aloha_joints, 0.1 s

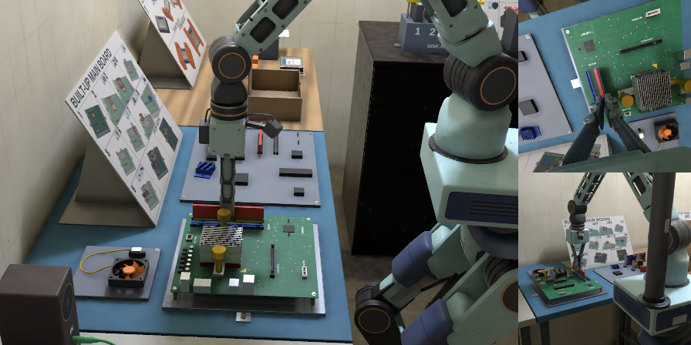R joints -21 31 -4 107 4 42 11, 481 147 75, 0 1 -100, -7 100 1, 4. Torso joints 335. Base. Camera 344 1208 727, 7 -88 -48, -100 -9 3
[-0.366, 0.542, -0.068, 1.870, 0.064, 0.728, 0.187, 0.03, 0.335, 0.000, 0.000, 0.000]

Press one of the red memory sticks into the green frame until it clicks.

[-0.365, 0.546, -0.070, 1.870, 0.066, 0.724, 0.192, 0.00, 0.335, 0.000, 0.000, 0.000]
